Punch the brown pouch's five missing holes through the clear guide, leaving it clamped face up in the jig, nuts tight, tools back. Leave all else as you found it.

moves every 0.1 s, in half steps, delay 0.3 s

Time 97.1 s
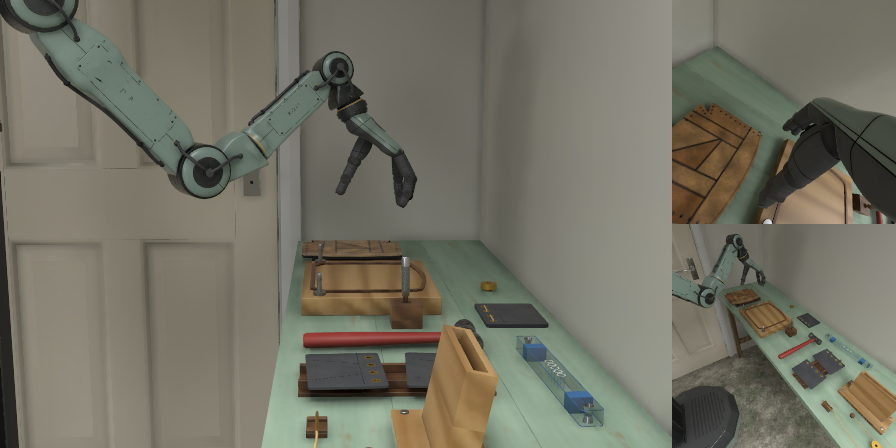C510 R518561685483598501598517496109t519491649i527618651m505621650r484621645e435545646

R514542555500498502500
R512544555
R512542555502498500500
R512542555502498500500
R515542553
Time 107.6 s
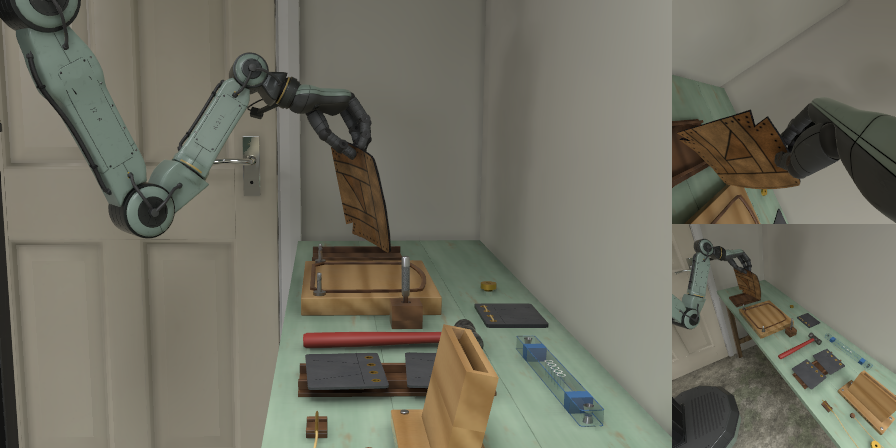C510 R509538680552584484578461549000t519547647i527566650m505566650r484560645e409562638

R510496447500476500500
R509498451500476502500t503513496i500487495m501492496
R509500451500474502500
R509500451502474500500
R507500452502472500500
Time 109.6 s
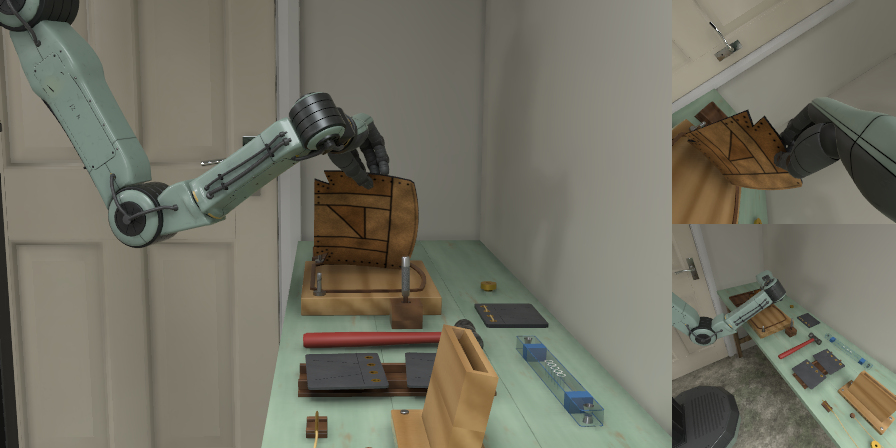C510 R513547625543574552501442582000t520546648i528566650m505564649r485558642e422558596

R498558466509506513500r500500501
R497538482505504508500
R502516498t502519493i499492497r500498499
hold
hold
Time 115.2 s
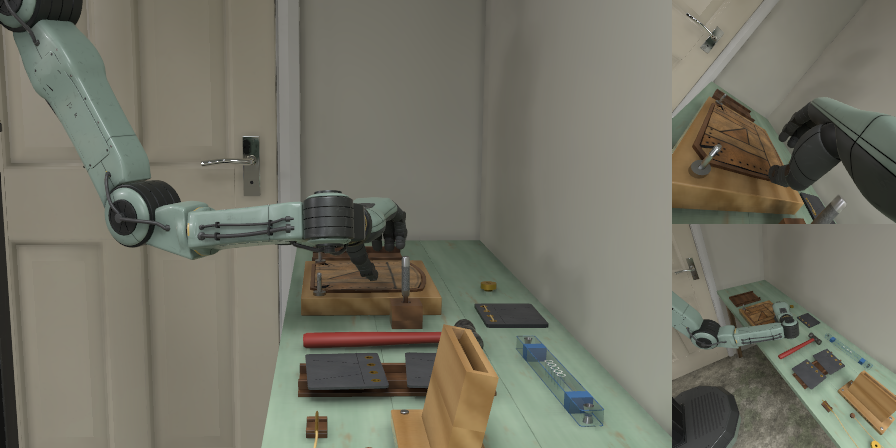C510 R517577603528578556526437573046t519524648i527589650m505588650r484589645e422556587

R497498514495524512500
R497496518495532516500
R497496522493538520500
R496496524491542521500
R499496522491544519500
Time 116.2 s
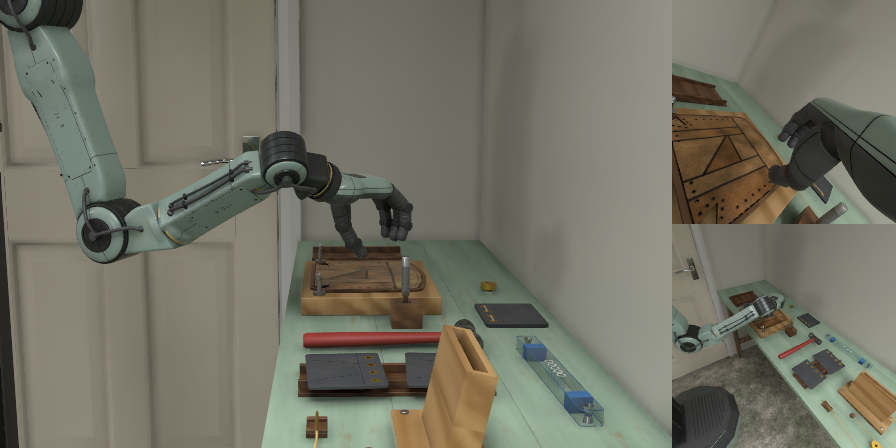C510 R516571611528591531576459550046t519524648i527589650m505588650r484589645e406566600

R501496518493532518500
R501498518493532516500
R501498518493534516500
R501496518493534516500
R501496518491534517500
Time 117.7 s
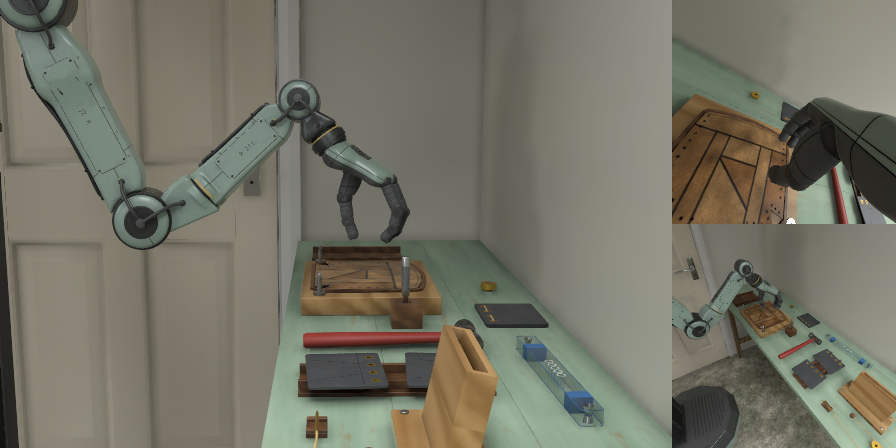C510 R515570622500600500597500476046t519524648i527589650m505588650r484589645e415563617

hold
R500488500
R500474500
R500472500
R500476500
R500480500
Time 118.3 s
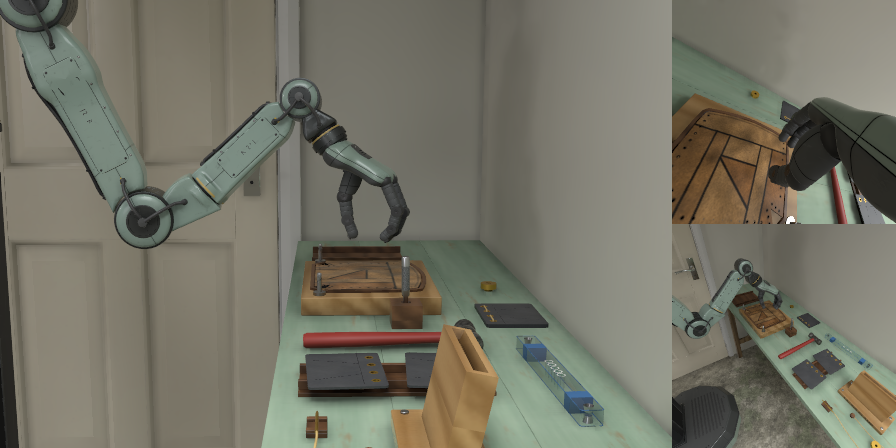C510 R515569622500600500597500475046t519524648i527589650m505588650r484589645e416562617

R500484500
hold
hold
hold
R500494498
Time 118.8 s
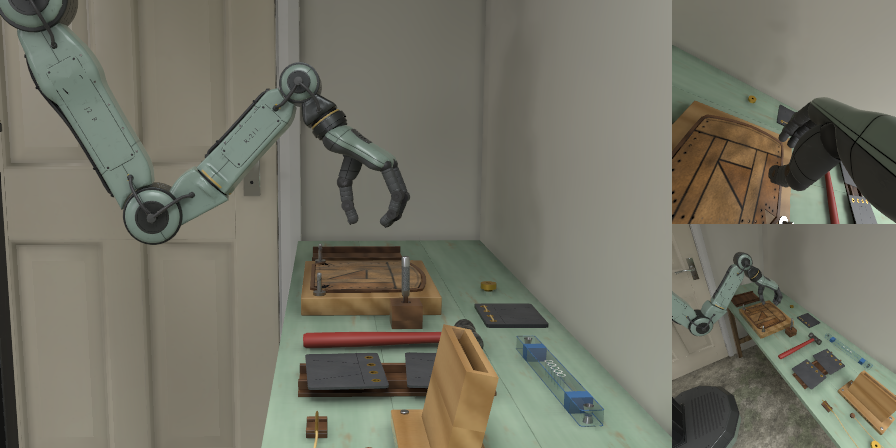C510 R515562622500600500597500475046t519524648i527589650m505588650r484589645e420561618

R500482500e500482500
R500470500e498466500
R500466500e496462500
R500474500e498472500
R500488500
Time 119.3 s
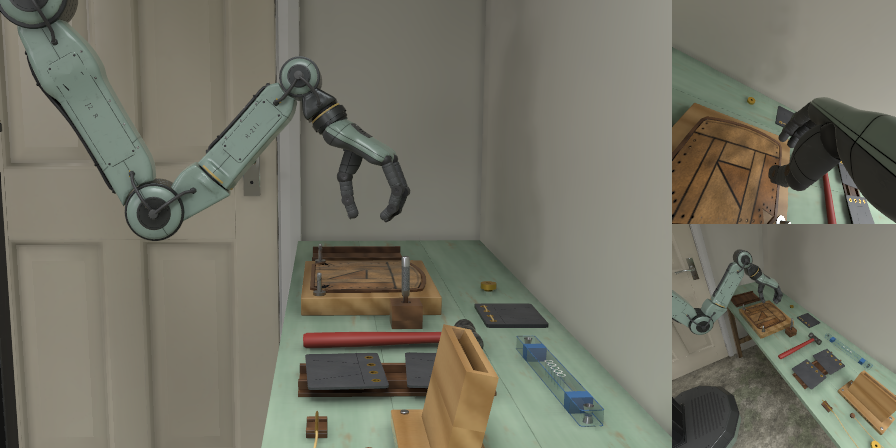C510 R515559622500600500597500475046t519524648i527589650m505588650r484589645e420559618

R500498500
hold
hold
hold
B501500498
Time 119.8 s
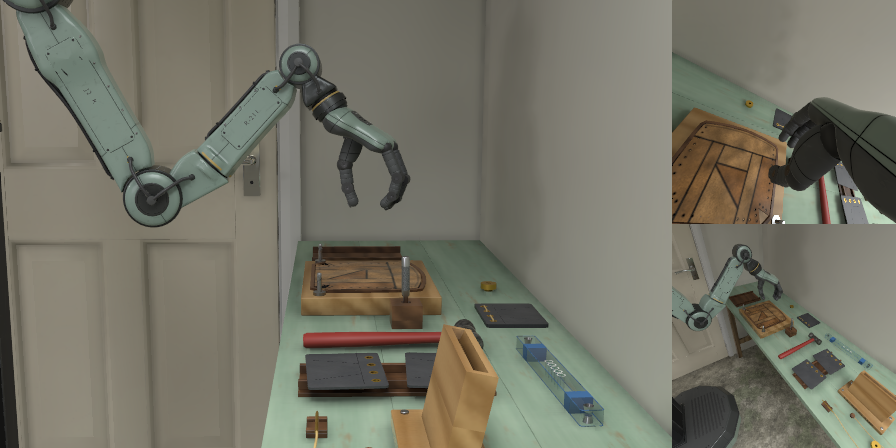C510 R515555622500600500597500475046t519524648i527589650m505588650r484589645e420553618

B503500492
B505500482
B508500473
R500500496 B511500465
B514500458
B516499451
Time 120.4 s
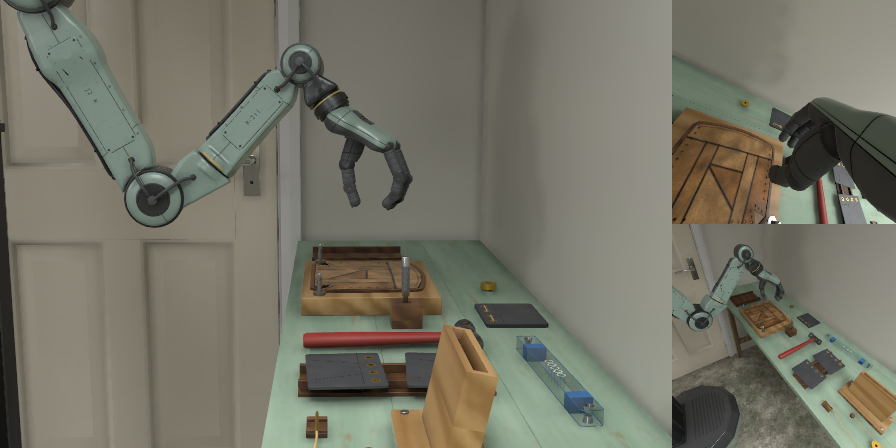C510 R516554619500600500596500473046t519524648i527589650m505588650r484589645e421553616

B517499446
R500500498 B518499443
R500500498 B520499440
B520499437
B520499437
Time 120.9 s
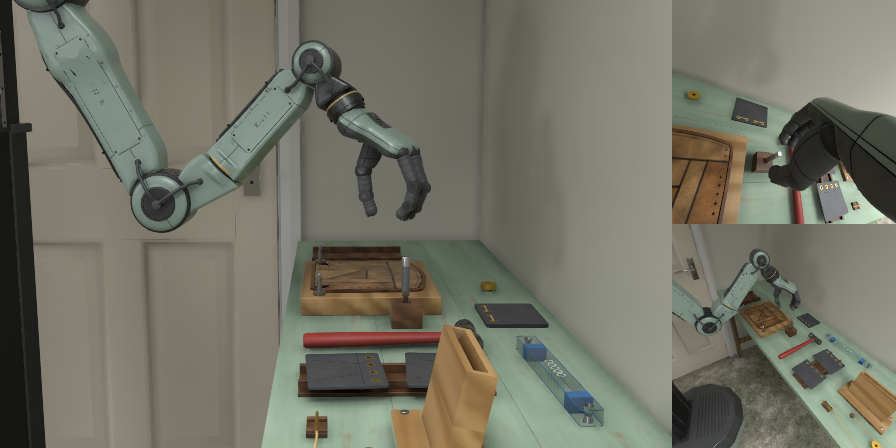C510 R521555591500600500591500458046t519524648i527589650m505588650r484589645e428553602

B519499439
B519499441
B517499445
B515499450
B514499456
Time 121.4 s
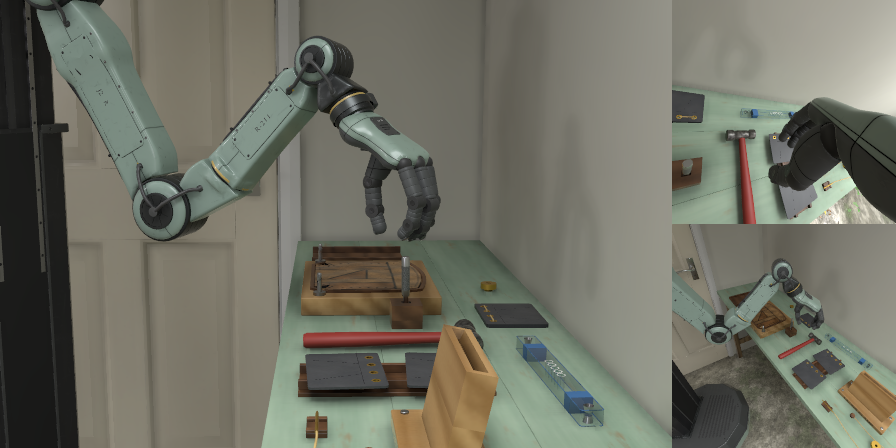C510 R522555545500600500577500436046t519524648i527589650m505588650r484589645e434553583

B512499464
R500500502 B509499473
B506500481
R500498504 B503500489
hold
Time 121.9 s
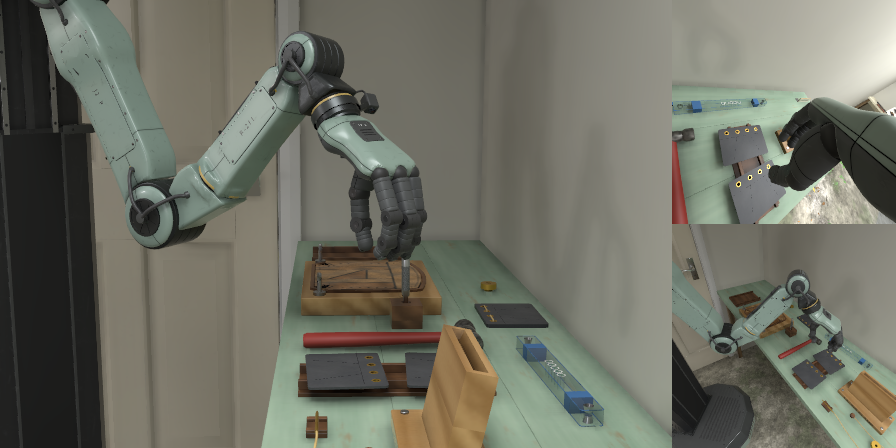C510 R515555516500600500565500424046t519524648i527589650m505588650r484589645e435553567

hold
hold
hold
R516506499500492500500t500498500i500501500m500501500r500501500
R536514500500482500500t500497500i500502500m500502500r500502500
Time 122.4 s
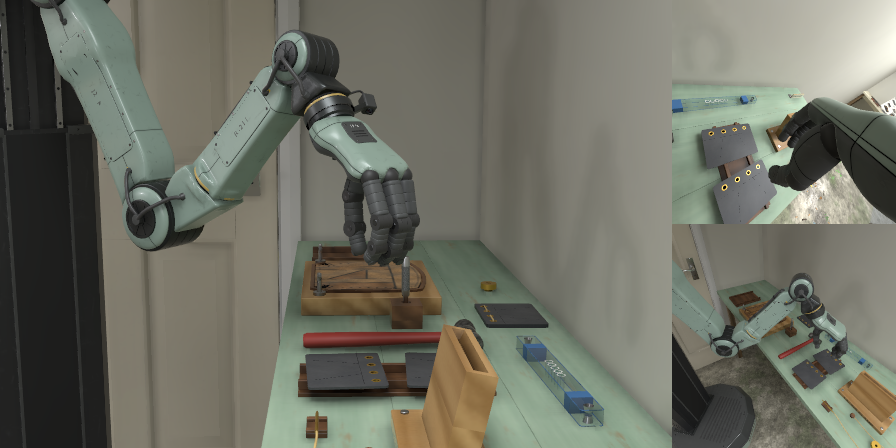C510 R512555509500600500561500421046t519524648i527589650m505588650r484589645e435553564

R560524502500472500500
R580532503500462500500
R592536502500454498500
R598538502500452498500
R594536502500454498500
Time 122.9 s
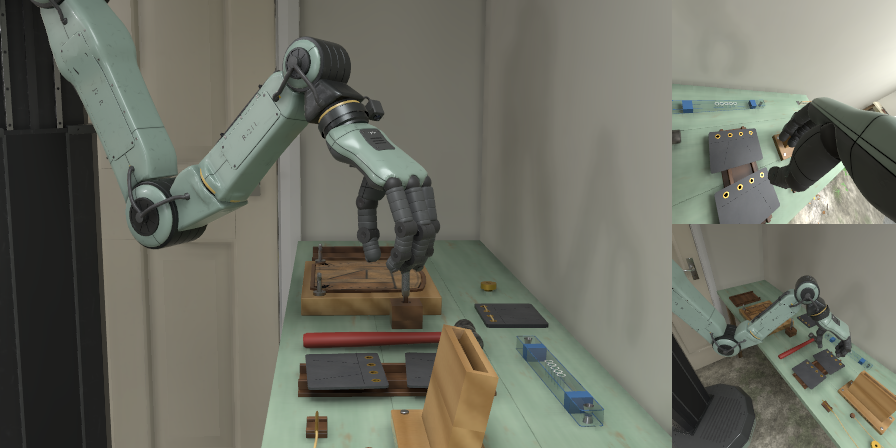C510 R520558509499600500571501429050t519522648i527590650m505590650r484591645e437552563

R588532502500458496500
R580530501500462496500
R574528503500464496500
R568526502500466496500
R562522502498470496500
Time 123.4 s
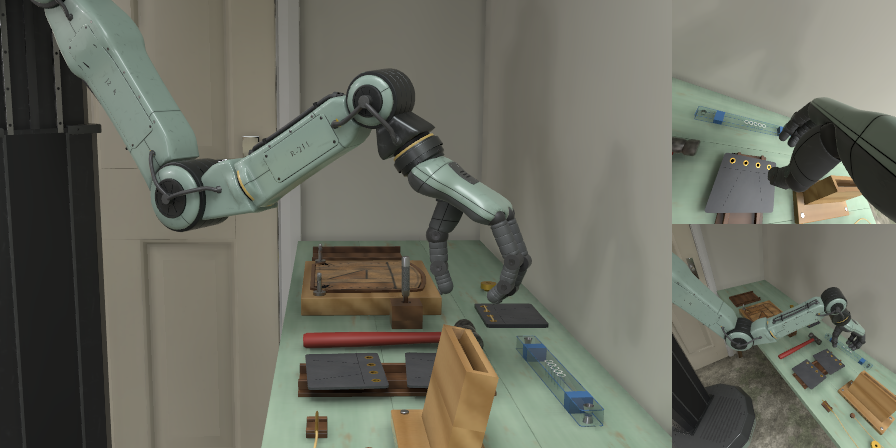C510 R545568510498600500594502465050t519521648i527591650m505590650r484591645e448544556

R554520500498474498500
R548520501500478498500
R536524502500482498500
R522526501500488498500
R512524499
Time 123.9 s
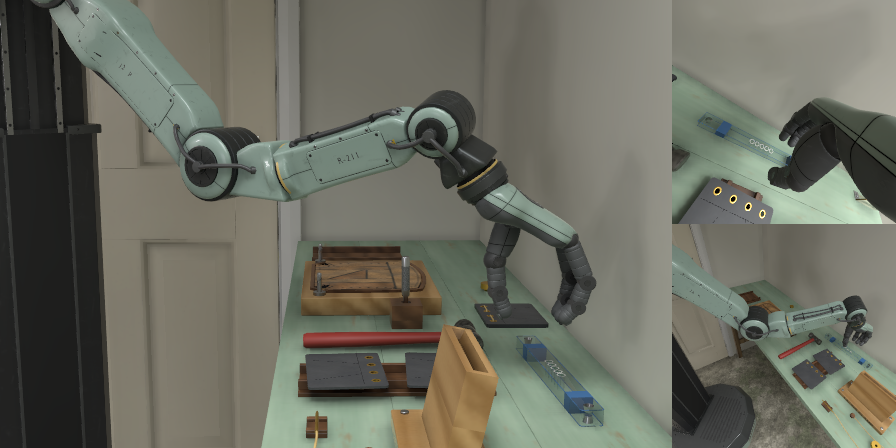C510 R563575510499600500600501496050t519521648i527591650m505590650r484591645e461531550

R504520498
R500512500
hold
hold
R502512506t500502500i500498500m500498500r500499500
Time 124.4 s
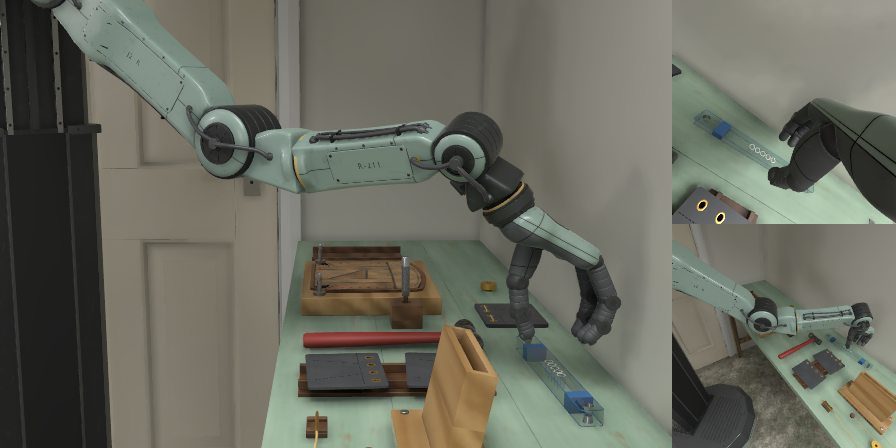C510 R569582510499600500600501505050t519521648i527591650m505590650r484591645e466525547

R505524512t500504500m500499500r500496500
R509536519t501514498i500492498m500497499
R509542519t500502500i500498500m500498500r500498500
R505538512t500504500i500496500m500498500r500499500
R502528506t501510498i500493499m500495499
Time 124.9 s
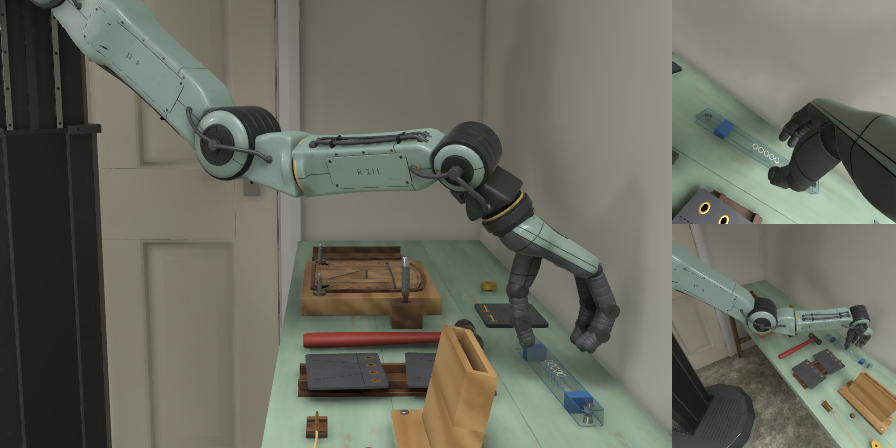C510 R570585512500600500600500505047t519523648i527589650m505589650r484590645e466525548

R502518502t500497500i500501500m500499500
R500512500t500494501
R500508500t499491502m500502501
R500510500
R500510500
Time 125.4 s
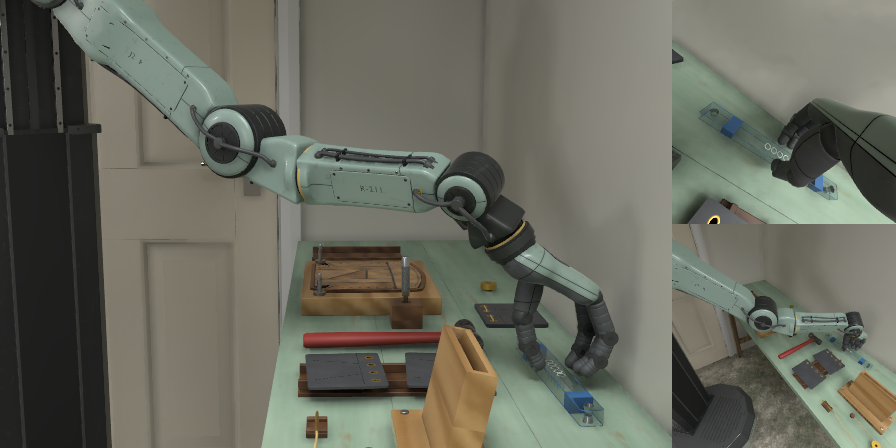C510 R571594515500600500600500505030t520534647i527581649m505585649r484587645e467524549

R500508500
hold
hold
Rt500504500i500499500m500498500r500499500
Rt500507500i500496500m500495500r500495500
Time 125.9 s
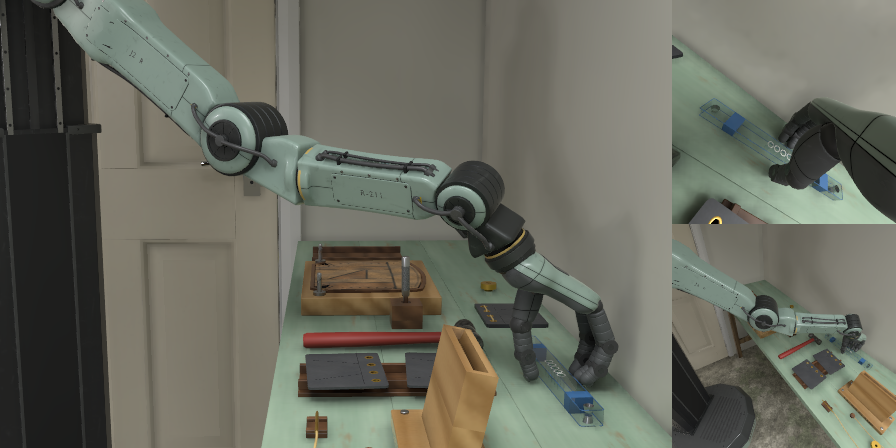C510 R571596515500600500600500505042t519525649i527586650m505586650r484587645e467524549

hold
Rt500506500i500496500m500495500r500495500
Rt500505500i500496500m500495500r500495500
Rt500505500i500496500m500495500r500495500
Rt500499500i500496500m500495500r500495500
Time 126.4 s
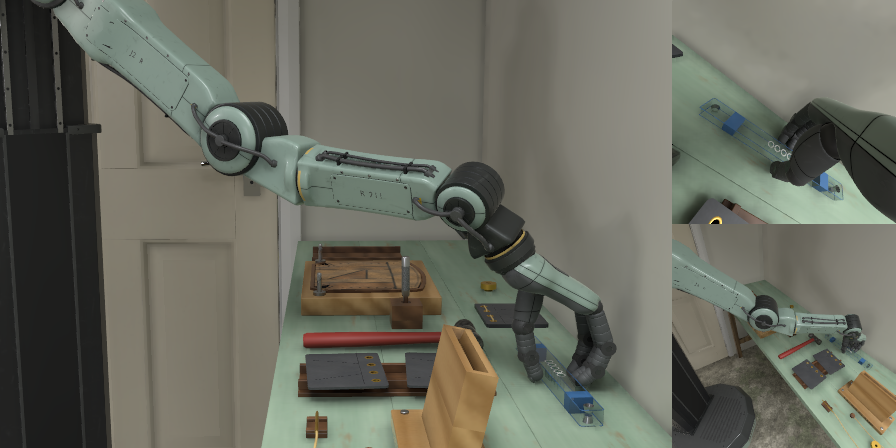C510 R571597515500600500600500505032t519532649i527583650m505582650r484583645e467524549

Ri500496500m500500499r500499500
Ri500495500r500501500
Ri500498500m500502500
Rt501515496i500495498m500495499r500499500
Rt503529491i500488496m501491498r500497499
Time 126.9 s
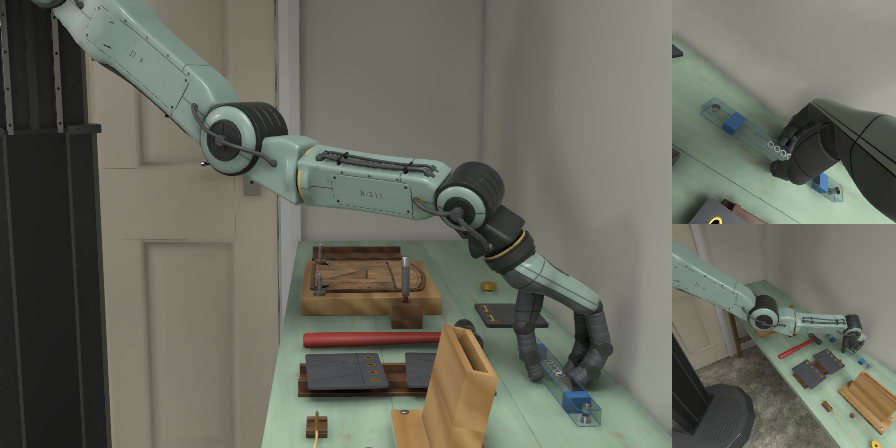C510 R571596515500600500600500505027t520532649i527577650m505578650r484577645e467524549

Rt504537486i500482493m501489496r500495499
R500500500i499481493
Rm500489496r500496499
Rt503533487r500496499
Ri500480493
R500498500
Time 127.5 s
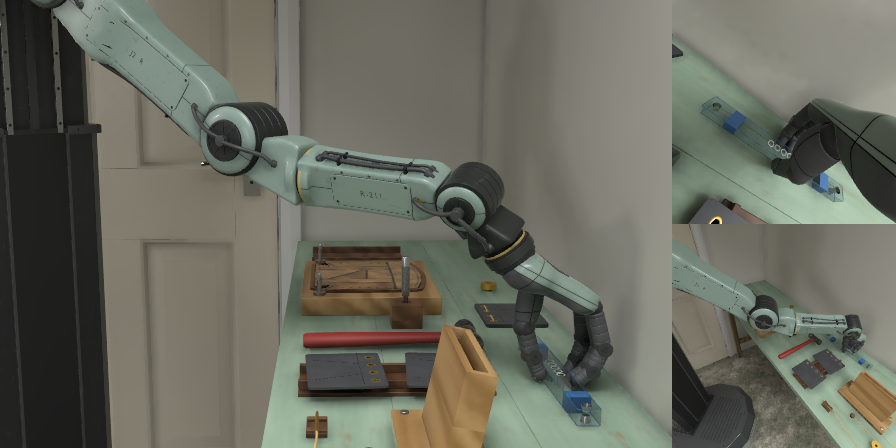C510 R571597515500600500600500505022t520536648i527577650m506577649r484577645e467524549

R500490500
R500480500
R498466502
R496454506
R491444513
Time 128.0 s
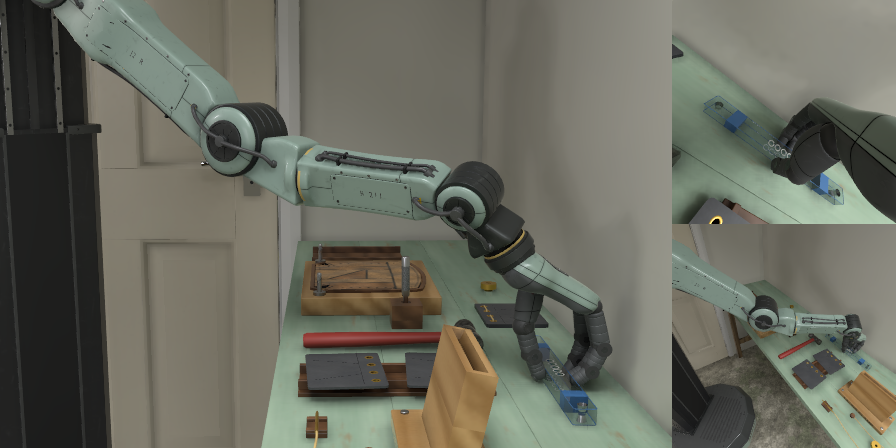C510 R571596515500600500600500505022t521536648i527577650m505576649r484576645e467524549

R484440525
R476446536
R471452544
R465454552500502500500t501533487r501496499
R462454560
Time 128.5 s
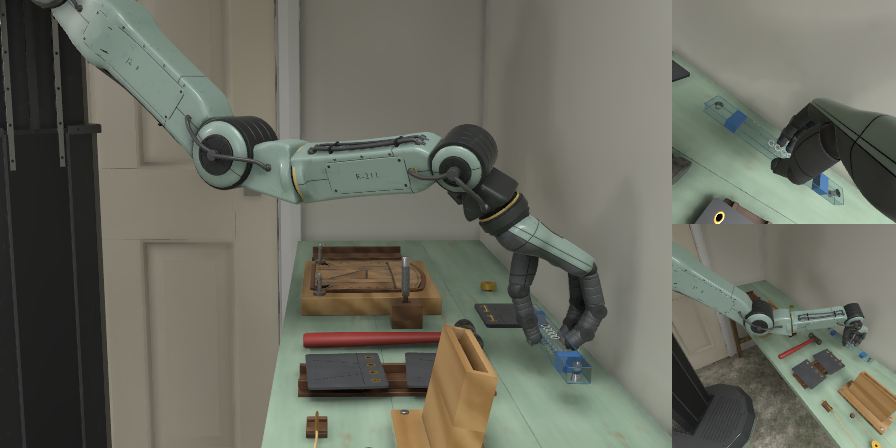C510 R570585517500600500600500505022t521536648i527577650m505576649r484576645e463530552

R457456567
R451458573
R444464585
R440470590
R435480600
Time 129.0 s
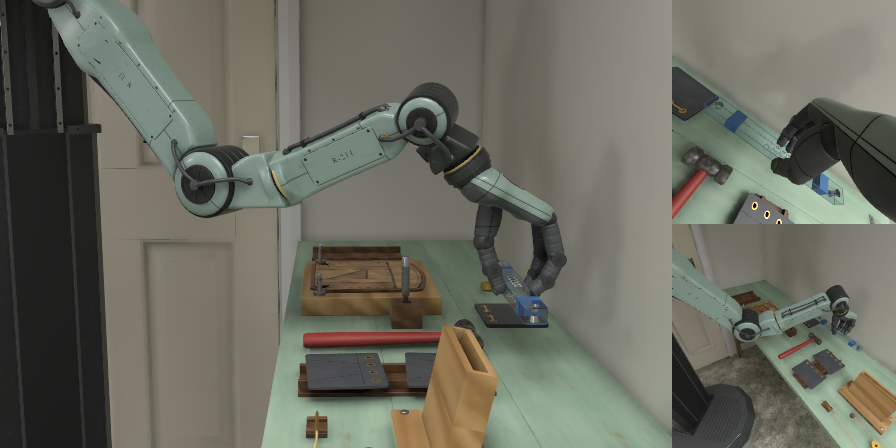C510 R561571531501600499600499504022t521536648i527577650m505576649r484575645e455541561

R431490606
R429498610
R429500610
R429500610
R429500610502502502500
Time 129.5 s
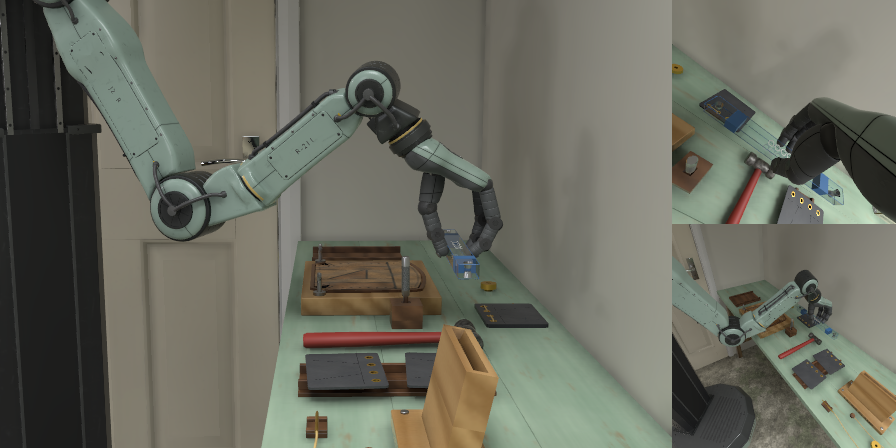C510 R542563558501600499600499504022t521536648i527577650m505576649r484575645e442552574

R429502610
R429502610t500533488
R431504606
R435510600
R440516596
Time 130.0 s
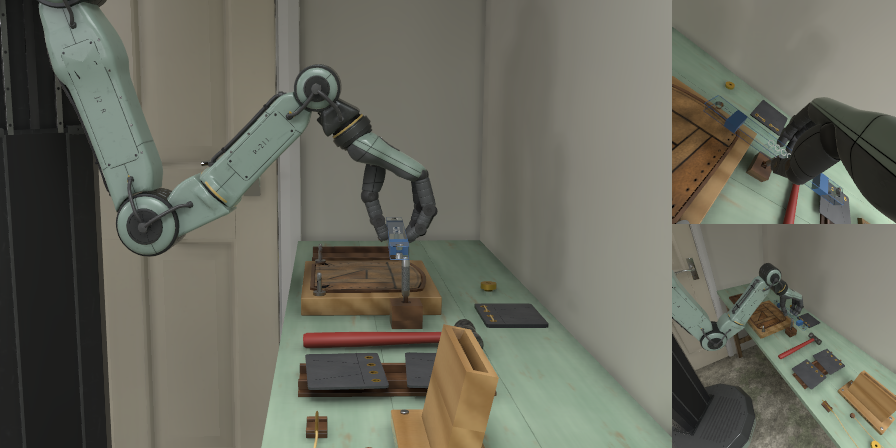C510 R522563589501600500600499502022t521536648i527577650m505576649r484575645e424560586

R442518590
R444522585502500502500
R447524581
R453522571
R462520558
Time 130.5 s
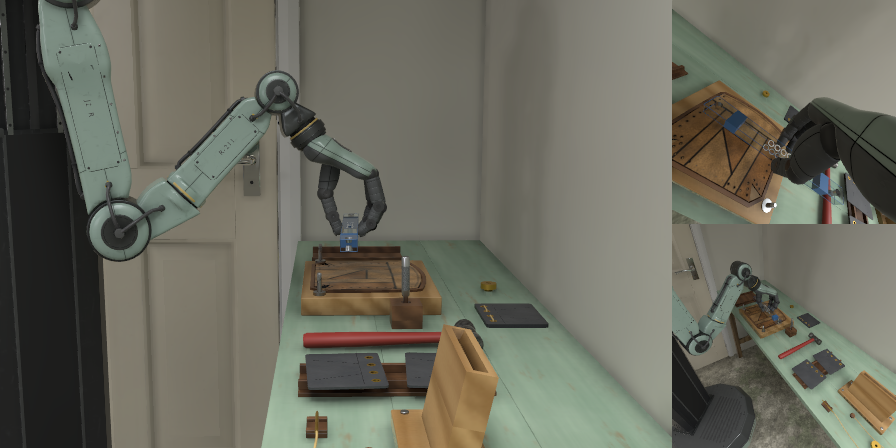C510 R504566616501600499600499502022t520536649i527577650m505576649r484575645e409563592

R476524536
R489524517
R498516506
R500504500
hold
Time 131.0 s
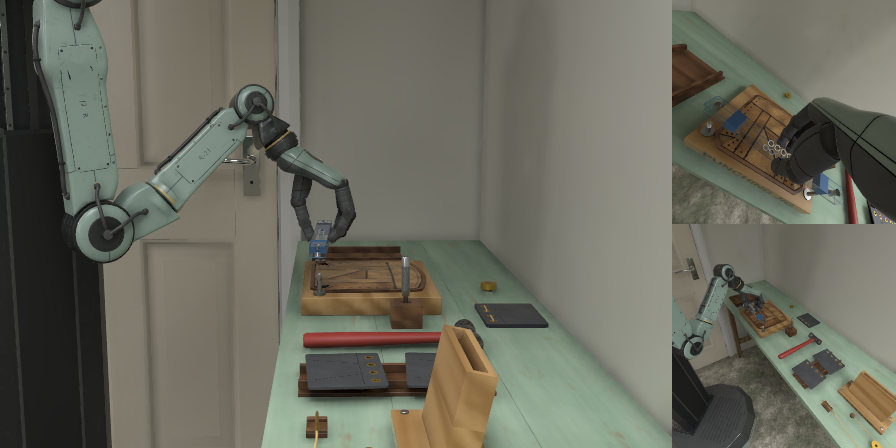C510 R492573633500600500600500502022t520536649i527577650m505576649r484575645e401564591

hold
R500506496500496500500
R500516494500492500500t499533487m501489496
R500518494500494500500
R500516498
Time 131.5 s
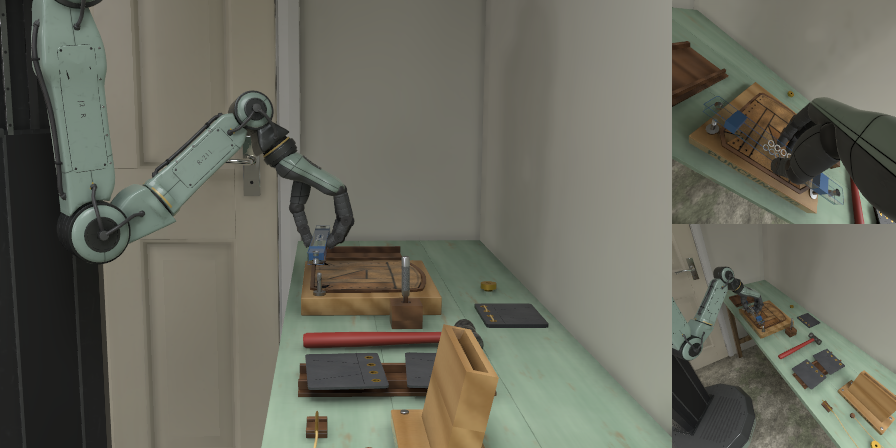C510 R492575634500600500600500502022t520536649i527577650m505576649r484575645e400564590

R500514498
R500514500
R500518500
R500522500
R500522500
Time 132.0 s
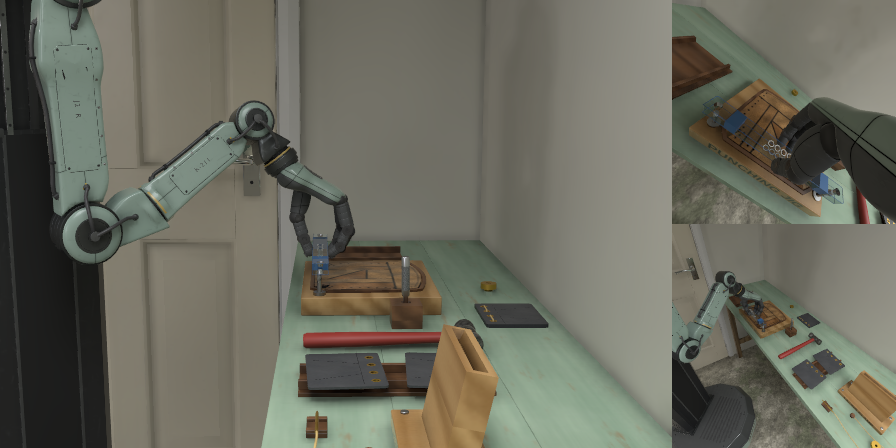C510 R492579633500600500600500506022t520536649i527577650m505576649r484576645e397564588

R500518500
R500514500
R500512500
R500508500
hold
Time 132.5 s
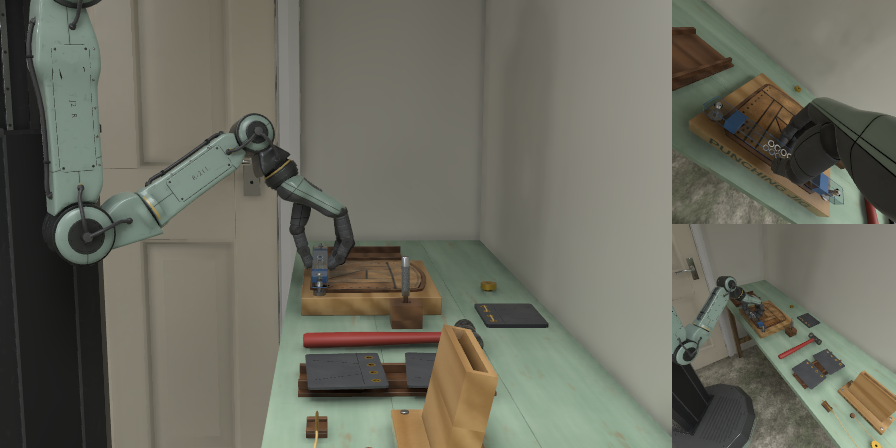C510 R492585633500600500600500506022t520536649i527577650m505576649r484575645e395564587

hold
Rt499525491i500485495m500492496r500497499
Rt499509498i500495499m500497499r500499500
Rt500499500i500501500m500501500r500501500
hold
Ri500501500m500501500r500501500
Rt500500499i500501500m500501500r500501500
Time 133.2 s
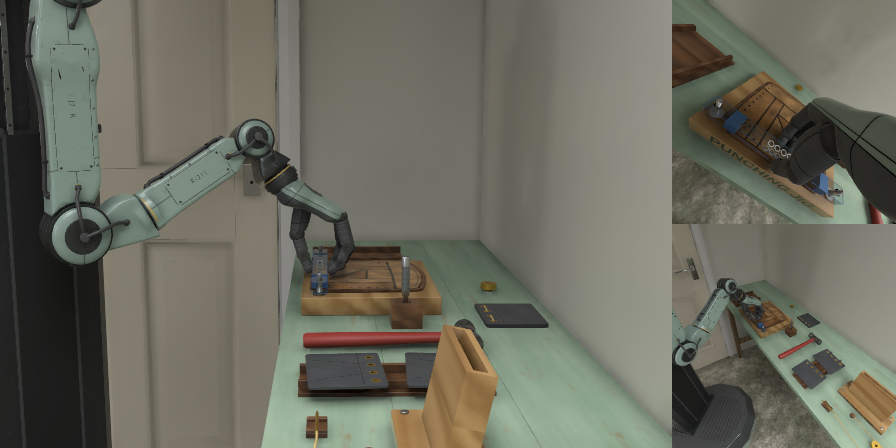C510 R492587633500600500600500506024t520534649i527577650m505577649r484576645e394564587

Rt500498500i500503500m500503500r500503500
Rt500493500i500507500m500506500r500507500
Rt499491500i500508500m500508500r500509500
Rt499494500i500505500r500507500
Rt500498500
hold
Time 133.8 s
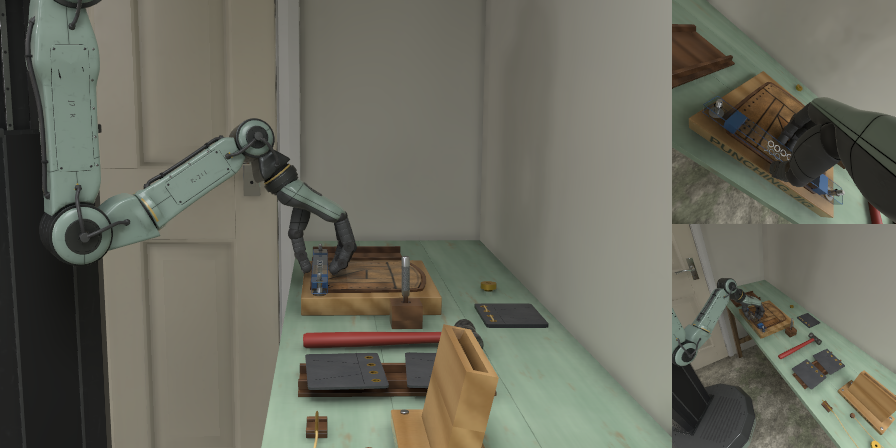C510 R492587633500600500600500506032t520531649i527582650m505581650r484580645e394564587

Rt500501500
R500494500
R500484500
R500472500
R504462500
R520456501
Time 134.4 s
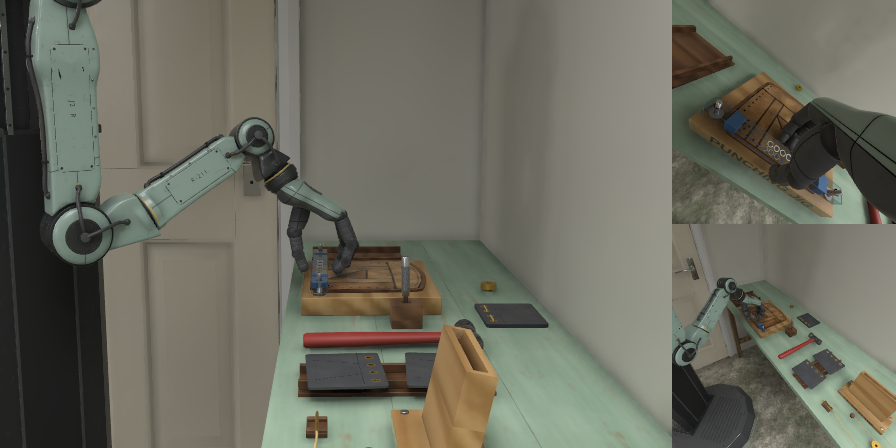C510 R492586633500600500600500506043t520525649i527587650m505587650r484587645e394564587

R536456502
R558458506
R568464506
R560472504
R542480503
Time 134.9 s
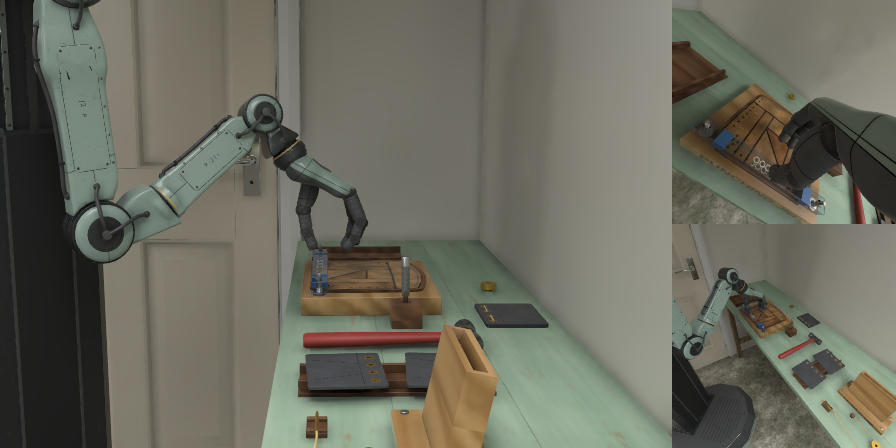C510 R498575633500600500600500506043t520526649i527587650m505587650r484587645e402564591

R520488501
hold
hold
hold
R500500500
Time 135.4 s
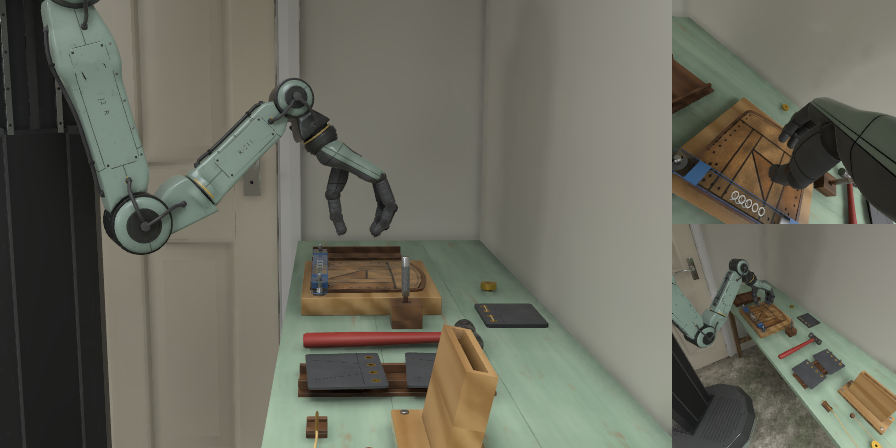C510 R510569635500600500600500506043t520526649i527587650m505587650r484587645e416561598

Rt500496501i501506502m500502501r500499500
Rt500484502i502517503m501512502r500484492
Rt500472501i503530501m502526502r501465471
Rt500468498i503529498m503530500r502464447
Rt500477497m502526498r501481451
Ri501508497r501495470
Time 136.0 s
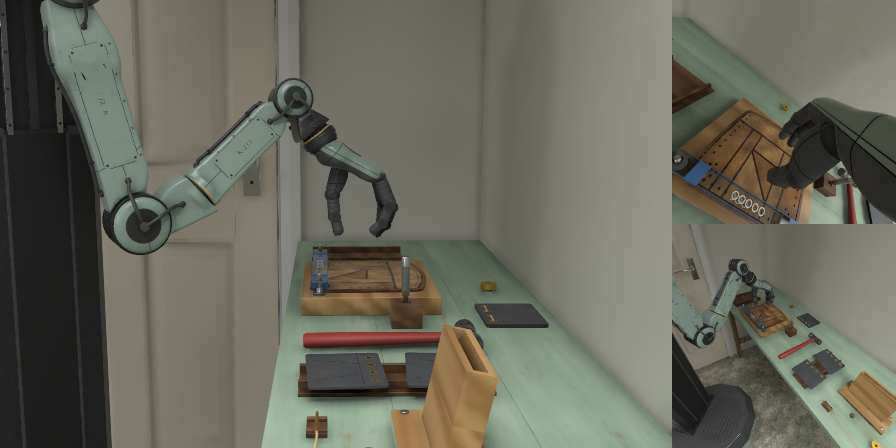C510 R510569635500600500600500506063t519516650i528599653m505594651r484576640e416561597

Rr501501487
Rr501500493
R502500500t500501500i500501499m500499499
R516502499500502500500t500504501i500498499m500495500r500500498
R534506498500504500500t500508501i500496499m500492500
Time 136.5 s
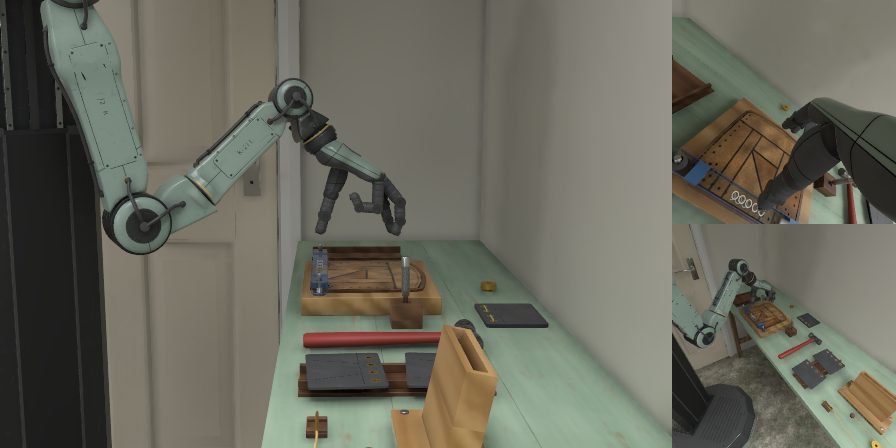C510 R510569635500600500600500506116t520487648i531620651m508625650r486548583e416561597

R558508500500508500500t500510501i500493499m500490501
R578510499500512500500t500511500i500492499m501489500
R594514496500516500500t500510500i500491500m501489500
R604514497500518498500t500510500i500490500m500489500
R604514497500518498500t500511500i500490500m500490500
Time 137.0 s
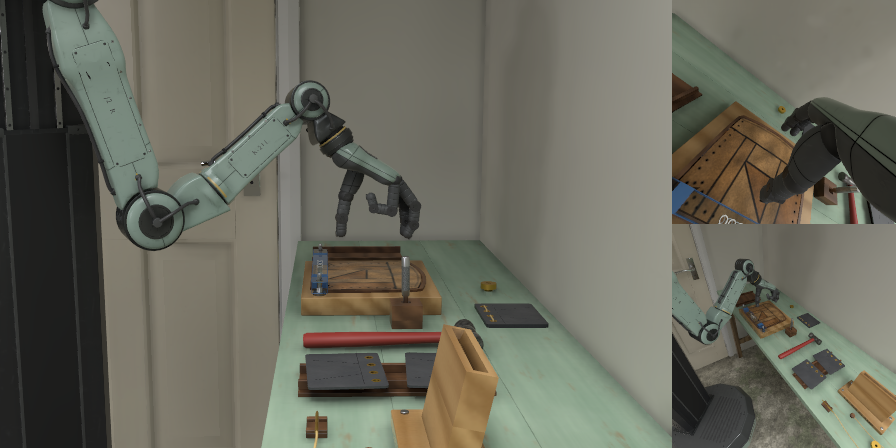C510 R517571634500600500600500503102t520495649i530614650m508617650r487548580e421560599

R600514497500516498500t500511500i500489500m500489500
R596512498500514496500t500510500i500489500m500489500
R590512498500514496500t500510500i500489500m500489500
R582512497500514498500t500509500i500495500m500495500
R572514497500512498500t500502500i500497500m500495500
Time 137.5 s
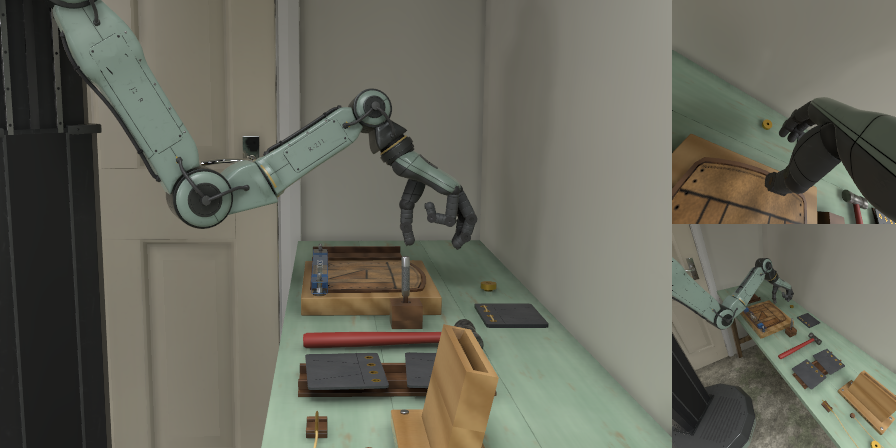C510 R545575634498600500599502487068t520512649i530598650m508600650r487548580e441552605

R550522499500508496500t500502500
R528530500i500497499m500498499
R512528499498502498500t500509499i500495499m500496499r500501498
R504520498500502498500t500502500i501500500m500499500r500501500
Rm500501501r500500501
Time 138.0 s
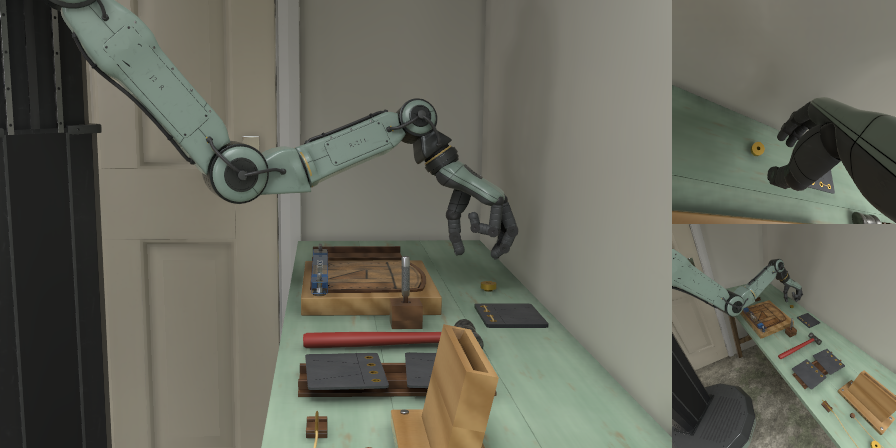C510 R566580633499600500597501476047t520522649i530588650m508588650r487548580e456542609

R500504500
Ri500501500m500501500
hold
R500500500t500501500i500499500m500499500
R502506504m500499500
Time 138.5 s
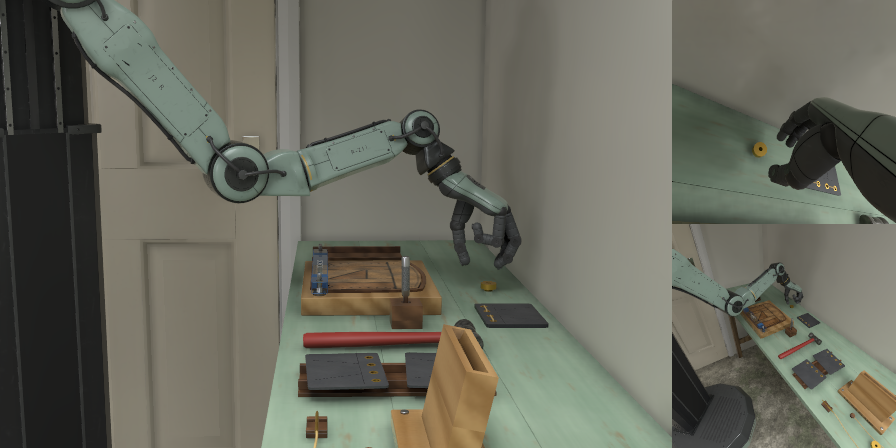C510 R567584633500600500597500475044t520525649i531588650m508588650r487548580e456541609

R505510510
R511514515
R513520517
R513526519t500501500i500499500m500499500
R511528519
R507526511
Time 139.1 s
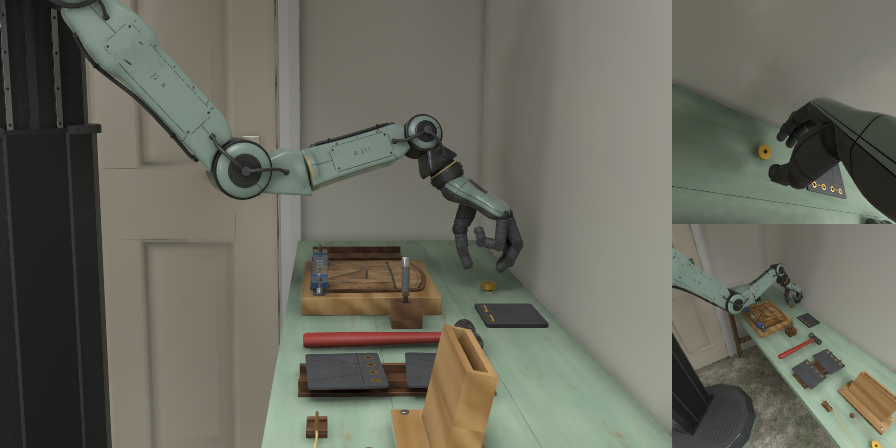C510 R569587636500600500597500475042t520526649i531587650m508587650r487548580e458540610

R502524504
R500518502
R500514500
R500514498
R500512498
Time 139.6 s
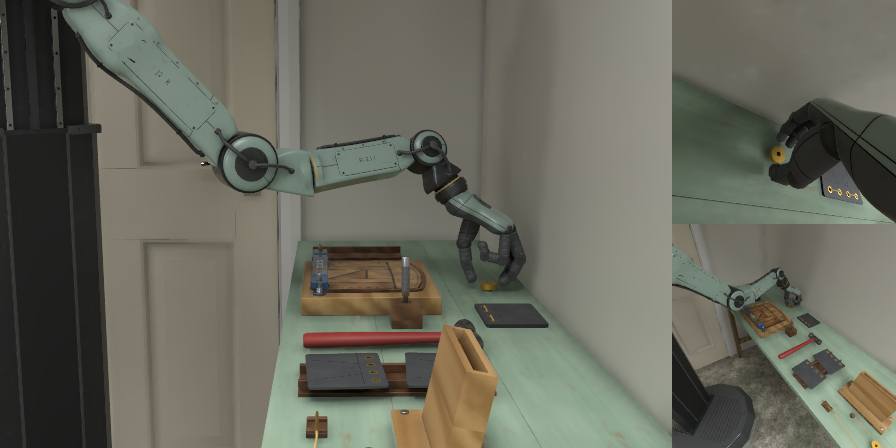C510 R571594639500600500597500475041t520526649i531586650m508586650r487548580e460538612

R500506500
hold
hold
Rt500502500i500498500m500498500
Rt500505500i500495500m500495500
Rm500495500
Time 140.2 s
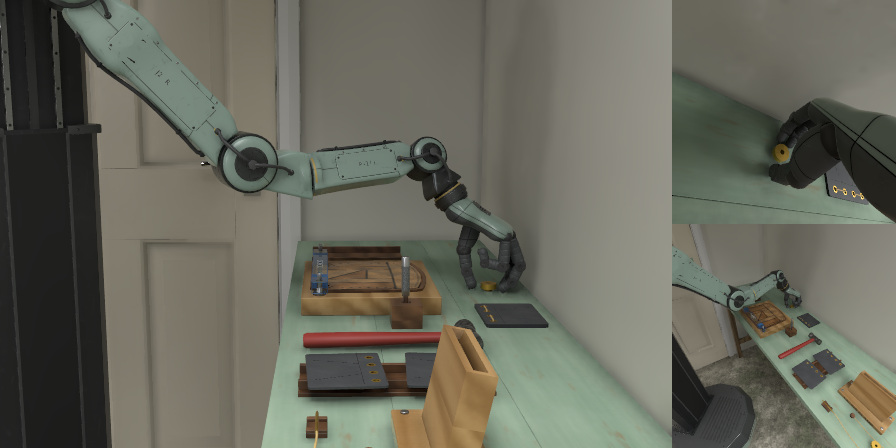C510 R571597639500600500597500475041t520526649i531586650m508586650r487548580e460538612

Rt500505500i500495500m500495500
Rt500505500i500495500m500495500
Rt500505500i500495500m500495500
Rt500506500i500495500m500495500
Rt500506500i500495500m500495500
Rt500502499i499499499m500499499
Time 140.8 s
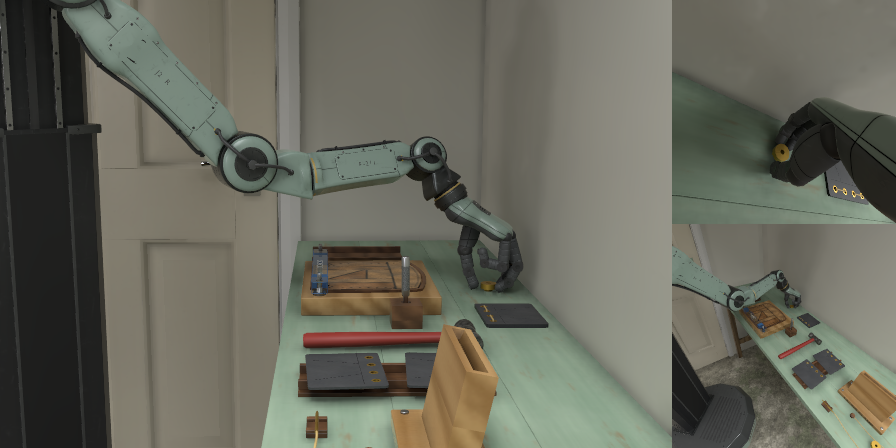C510 R571597639500600500597500476029t520531649i531579650m508579650r487548580e460538612

Rt500508498i499497499m500497499r500500499
Rt501514496i499495498m500495497r500500496
Rt501518495i499492498m500493497
Rt501516495r500500496
Rt501514496i499493498r500500497
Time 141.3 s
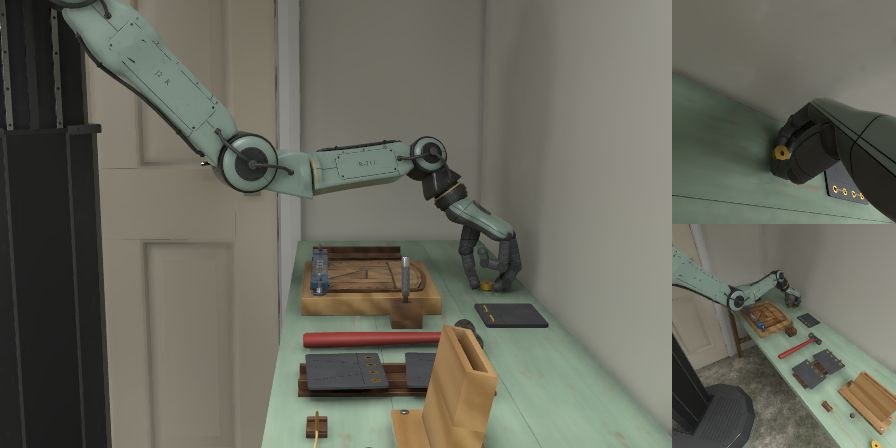C510 R571597639500600500597500475023t520533649i531576650m508575650r487548580e460538612

Rt501511497i499494498m499495498r500500497
Rr500500497
Rr500501497
R500498500r500501497
R500486500
